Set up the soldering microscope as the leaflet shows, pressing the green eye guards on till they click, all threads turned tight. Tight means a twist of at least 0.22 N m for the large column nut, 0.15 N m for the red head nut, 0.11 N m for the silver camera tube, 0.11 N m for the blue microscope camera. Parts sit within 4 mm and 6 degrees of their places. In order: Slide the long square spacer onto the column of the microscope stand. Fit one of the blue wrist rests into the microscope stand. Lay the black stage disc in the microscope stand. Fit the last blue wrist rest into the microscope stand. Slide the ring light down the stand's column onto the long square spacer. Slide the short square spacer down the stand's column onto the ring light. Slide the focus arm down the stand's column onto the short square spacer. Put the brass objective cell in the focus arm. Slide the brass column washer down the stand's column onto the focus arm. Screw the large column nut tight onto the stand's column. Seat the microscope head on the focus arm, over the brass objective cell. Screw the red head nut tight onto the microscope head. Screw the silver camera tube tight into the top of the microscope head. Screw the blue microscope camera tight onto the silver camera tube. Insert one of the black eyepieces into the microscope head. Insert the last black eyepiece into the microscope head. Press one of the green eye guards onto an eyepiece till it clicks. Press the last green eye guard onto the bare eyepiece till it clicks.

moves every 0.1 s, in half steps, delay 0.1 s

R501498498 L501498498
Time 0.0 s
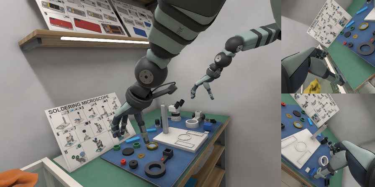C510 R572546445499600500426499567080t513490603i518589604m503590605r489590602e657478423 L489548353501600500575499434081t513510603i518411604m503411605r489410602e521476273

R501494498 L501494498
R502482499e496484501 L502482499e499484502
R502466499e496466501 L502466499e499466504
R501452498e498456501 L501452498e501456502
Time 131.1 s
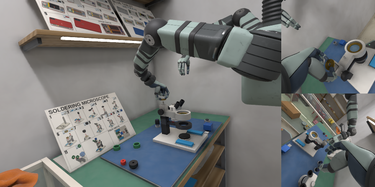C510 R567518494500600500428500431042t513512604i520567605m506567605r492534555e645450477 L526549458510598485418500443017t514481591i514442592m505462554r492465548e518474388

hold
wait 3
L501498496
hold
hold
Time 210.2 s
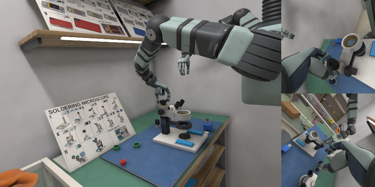C510 R567518494500600500428500431042t513512604i520567605m506567605r492534555e645450477 L525549458500600500409500459047t513491605i520431606m505431605r492466555e520471388

R494478508500514500500t500495500i500506500m500505500 L498462492
R489496515500524500500t500491500i500509500m500509500 L490442478500494500500
R487522520500532500500t500489500i500510500m500510500 L481432457500482500500
R487536522500536500500t500492500 L467436436502476499500
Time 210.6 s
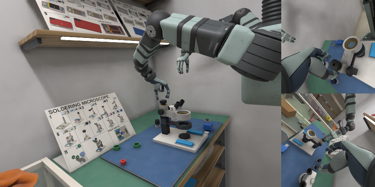C510 R565518498500600499417500444059t513504605i520575605m506575605r492534555e645451478 L523538454500600500411500455047t513491605i520431606m505431605r492466555e520463382

R487538520502536499500 L457452420500474500500
R487538520502536499500 L452464409500472500500
R489540520502536499500 L449468408500472500500
R489540520501536502500 L449470408499472498500
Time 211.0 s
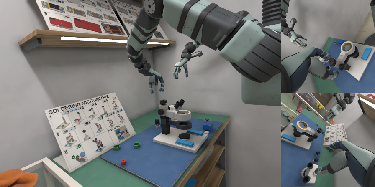C510 R562525503501600500406500465067t513499604i520579605m506579605r492534555e645454480 L514531439500600500420500440047t513491605i520431606m505431605r492466555e519452363

R489542520501536502500 L452470409499472498500
R489540520500536500500 L451464414500472500500
R489540520502536499500 L452460417498474501500
R489540520502536499500 L458464432498480501500
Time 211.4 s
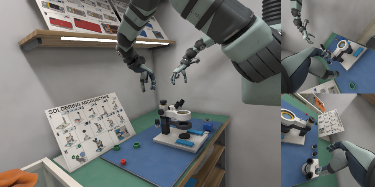C510 R560535507500600499400500492067t513499604i520579605m506579605r492534555e643457483 L503523420501600501434501424047t513491605i520431606m505431605r492466555e520446345

R489540520500536500500 L467468451498486501500
R487540522501536502500 L481480474
R490542523502536501500 L494494491500498500500
R489542521502536499500
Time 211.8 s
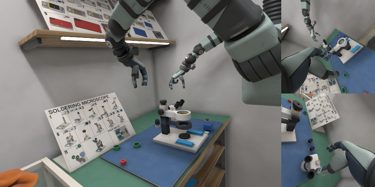C510 R557544512499600500402500519067t513499604i520579605m506579605r492534555e638460485 L497518411501600500441500419047t513491605i520431606m505431605r492466555e522445339

R489542520500536500500
R490542517500536500500e468524512
R492542517500536500500
R493542514502536499500
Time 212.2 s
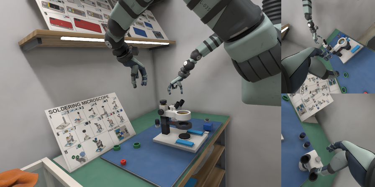C510 R554553517500600500411500545067t513499604i520579605m506579605r492534555e631464487 L497518411501600500441501419047t513491605i520431606m505431605r492466555e522445339

R495544512502534499500
R496542507500528500500
R499536502500518500500
R502520499501508502500
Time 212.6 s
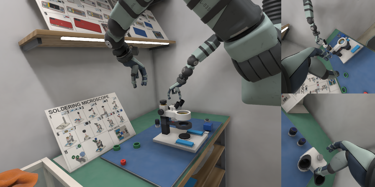C510 R553563519500600500423500564067t513499604i520579605m506579605r492534555e624468488 L497518411501600500441501419047t513491605i520431606m505431605r492466555e522445339

hold
hold
R501498498 L503498497
hold
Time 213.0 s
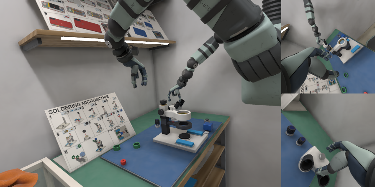C510 R553565519499600500424499565067t513499604i520579605m506579605r492534555e624469489 L497518411501600500441500419047t513491605i520431606m505431605r492466555e522445339

hold
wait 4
R504498499
hold
R502498499
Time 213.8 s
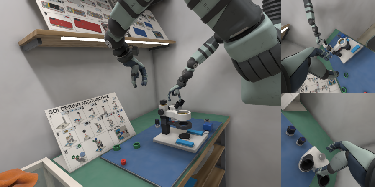C510 R553565519499600500424499565067t513499604i520579605m506579605r492534555e624469489 L497518411501600500441501419047t513491605i520431606m505431605r492466555e522445339

hold
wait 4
R502514499
R502530499501502498500
R502538499
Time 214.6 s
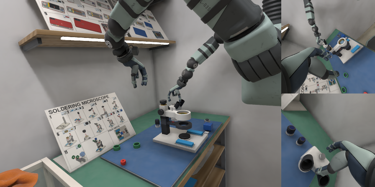C510 R553568519500600500425500566067t513499604i520579605m506579605r492534555e623471489 L497518411501600500441501419047t513491605i520431606m505431605r492466555e522445339

R499540498
R502534499
R502524499
R501512498
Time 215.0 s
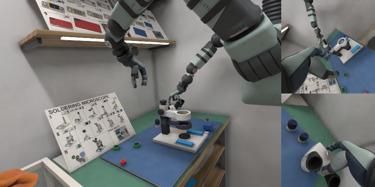C510 R553575519500600500425500566067t513499604i520579605m506579605r492534555e620475490 L497518411501600500441501419047t513491605i520431606m505431605r492466555e522445339

hold
hold
Rt500502500i500499500m500498500
Rt500505500i500495500m500495500
Rt500505500m500495500
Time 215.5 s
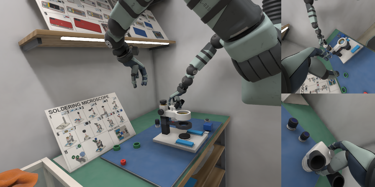C510 R553576519500600500425500566063t513501604i520577605m506577605r492534555e619476490 L497518411501600500441501419047t513491605i520431606m505431605r492466555e522445339

Rt500505500i500495500m500495500
Rt500505500i500495500m500495500
Rt500505500i500495500m500495500
Rt500501500i500501500m499500500
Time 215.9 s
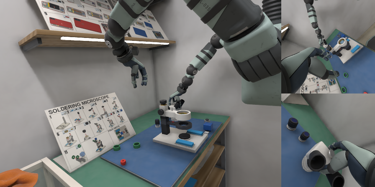C510 R552576519500600500425500566054t513506604i520572605m506572605r492534555e619476490 L497518411501600500441501419047t513491605i520431606m505431605r492466555e522445339

Rt501515499i499493500m499493499r500500499
Rt502531494i499485498m499485497r500500497
R504498499t503542487i498478496m500479494
hold
Rt503542486i499476496m499477494r500500498
Ri499476496m499477494r500500498
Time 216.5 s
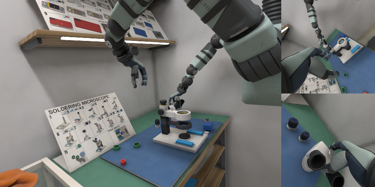C510 R553576519500600500425500566049t513509605i520571605m505571605r492534552e620476490 L497518411501600500441501419047t513491605i520431606m505431605r492466555e522445339

Rr500500498
hold
Rr500501498
hold
R501496498
R501486498r500501498
R501472498
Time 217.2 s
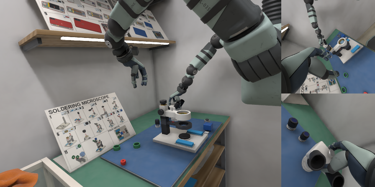C510 R553576519501600500425500566049t513509605i520571605m505571605r492535549e620475490 L497518411501600500441501419047t513491605i520431606m505431605r492466555e522445339

R499446496
R497424488
R495408466
R493410442e515450478
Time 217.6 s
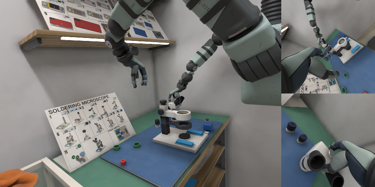C510 R553563517500600500425500566049t513509605i520571605m505571605r492536547e623467487 L497518412501600500441500419047t513491605i520431606m505431605r492466555e522445339

R493420423e509452473
R495434417e500454469
R496440412e495452464
R499444409e490454461
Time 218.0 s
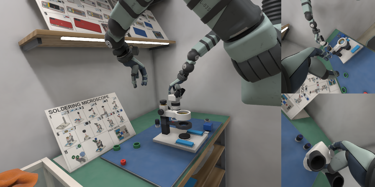C510 R551551502500600500425500566049t513509605i520571605m505571605r492536547e625456481 L497518411501600500441500419047t513491605i520431606m505431605r492466555e522445339

R503450406500498500500e487456458
R503454406e486458454 Le492508500
R502456404
R502456402
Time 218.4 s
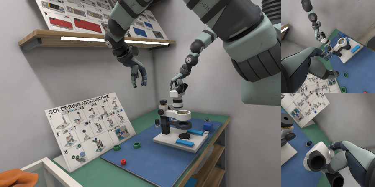C510 R551542482500600500424500565049t513509605i520571605m505571605r492536547e623446471 L497518411501600500441500419047t513491605i520431606m505431605r492466555e522445338

R502460402
R500462403501500502500
R496464404
R492468405
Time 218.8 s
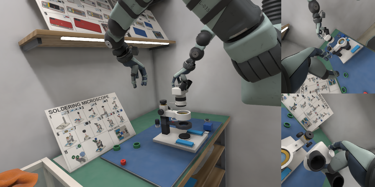C510 R550534458499600500424499565049t513509605i520571605m505571605r492536547e618438456 L497518411501600500441501419047t513491605i520431606m505431605r492466555e522445338

R487474408500498500500
R485484417
R485500444
R492512471
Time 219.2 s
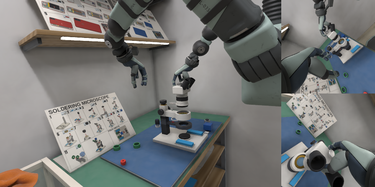C510 R547532440500600500423500564049t513509605i520571605m505571605r492536547e612435443 L497518411501600500441501419047t513491605i520431606m505431605r492466555e521445338

R498510492
hold
R504494501
hold
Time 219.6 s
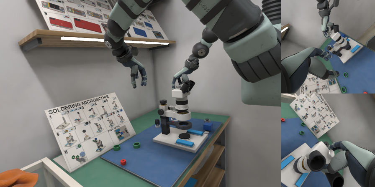C510 R546534440500600500423500564049t513509605i520571605m505571605r492536547e609436442 L497518411501600500441501419047t513491605i520431606m505431605r492466555e521445338

hold
hold
hold
hold
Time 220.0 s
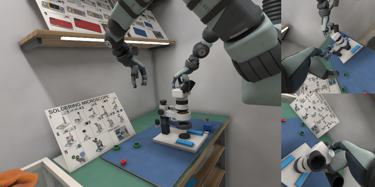C510 R546534439500600500423500564049t513509605i520571605m505571605r492536547e609436442 L497518411501600500441501419047t513491605i520431606m505431605r492466555e521445338

hold
hold
hold
hold
hold
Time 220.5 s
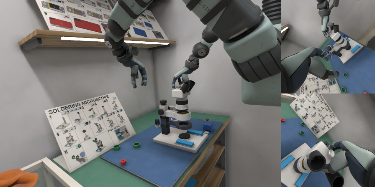C510 R546534439500600500423500564049t513509605i520571605m505571605r492536547e609436442 L497518411501600500441501419047t513491605i520431606m505431605r492466555e521445338

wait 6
R506496500
R506500500500502500500
R504504499
R503504497
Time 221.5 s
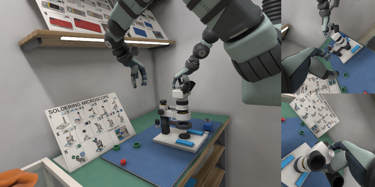C510 R546536439500600500424500565049t513509605i520571605m505571605r492536547e608436442 L497518411501600500441501419047t513491605i520431606m505431605r492466555e521445338

R504504499501500498500
R504504499
R502504499
R504504501
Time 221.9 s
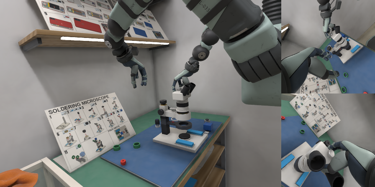C510 R546538439501600500424501565049t513509605i520571605m505571605r492536547e606437441 L497518411501600500441501419047t513491605i520431606m505431605r492466555e521445338

R504504501
R504504499
R504502499
hold
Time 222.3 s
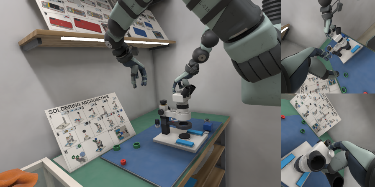C510 R546540439501600500424500565049t513509605i520571605m505571605r492536547e604438441 L497518411501600500441501419047t513491605i520431606m505431605r492466555e521445338

hold
R504500499t503533492i498482498m500483496
Rt501512499i499494500m500494499
Rt500499500i500501500m500501500
hold
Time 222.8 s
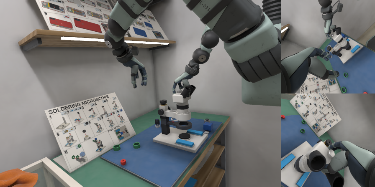C510 R546540439501600501424500565052t513507605i520572605m506572605r492536547e604438441 L497518411501600500441501419047t513491605i520431606m505431605r492466555e521445338

Ri500501500
Rt500500499m500501500
Rt500498500i500503500m500503500
Rt500495499i500507500m500507500r500499502
Rt500492500i500509500m500509500r500499504
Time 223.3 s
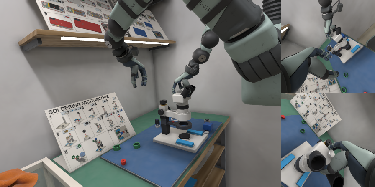C510 R546540439501600500424500565059t512504604i520576606m506576605r492535547e604438441 L497518411501600500441501419047t513491605i520431606m505431605r492466555e521445338

Rt500495500i500506500m500506500r500499504
Rt500499500i500501500m500501500r500499505
Ri500498500m500498500r500499504
Ri500497500m500497500r500500503
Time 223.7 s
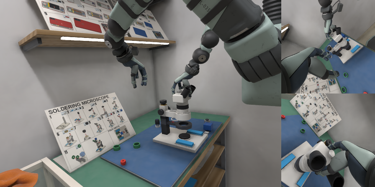C510 R546540439501600500424500565068t512500604i520581606m506581605r492534553e604438441 L497518411501600500441501419047t513491605i520431606m505431605r492466555e521445338

Rt500501500i500497500r500500502
Rm500498500
hold
Lt499502500i499497500m500504499
Lt499508500i497491500m499515491
Lt500515500i495484499m499526476
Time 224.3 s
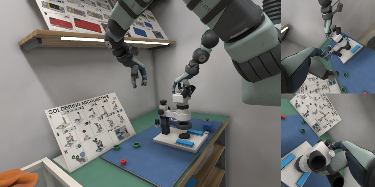C510 R546540439501600500424500565064t512501604i520578606m506578605r492534555e604438441 L497518411501600500441501419048t513492605i519429606m505434604r492466555e521445338

Lt500517499i494484498m500526465
Lm501516472
Lm501505485
Lt500503499m501502494
